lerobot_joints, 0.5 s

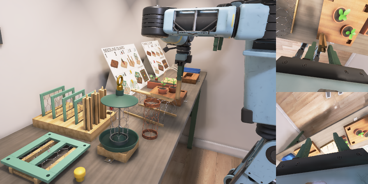R joints 130 66 -108 130 105 -90 61, 330 -290 1122, 0 -1 -100, -1 100 -1, 66. L joints 99 20 -97 107 86 -83 -75, 383 34 991, 1 -1 -100, 30 -95 1, 36. Torso joints 506. Base. Camera -74 914 1225, 60 -73 -32, -76 -65 4
{"right_j1.pos": 130.2, "right_j2.pos": 66.4, "right_j3.pos": -107.6, "right_j4.pos": 129.8, "right_j5.pos": 104.9, "right_j6.pos": -90.4, "right_j7.pos": 60.9, "right_grip.pos": 60, "left_j1.pos": 99.0, "left_j2.pos": 20.2, "left_j3.pos": -97.1, "left_j4.pos": 107.4, "left_j5.pos": 85.8, "left_j6.pos": -82.7, "left_j7.pos": -74.8, "left_grip.pos": 32, "t1.pos": 506.4, "forward.pos": 0.0, "left.pos": 0.0, "turn_left.pos": 0.0}

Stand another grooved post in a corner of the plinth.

{"right_j1.pos": 130.1, "right_j2.pos": 66.4, "right_j3.pos": -107.7, "right_j4.pos": 129.8, "right_j5.pos": 104.8, "right_j6.pos": -90.4, "right_j7.pos": 60.9, "right_grip.pos": 60, "left_j1.pos": 104.4, "left_j2.pos": 29.9, "left_j3.pos": -94.4, "left_j4.pos": 108.1, "left_j5.pos": 92.2, "left_j6.pos": -86.3, "left_j7.pos": -71.6, "left_grip.pos": 32, "t1.pos": 506.6, "forward.pos": 0.0, "left.pos": 0.0, "turn_left.pos": 0.0}
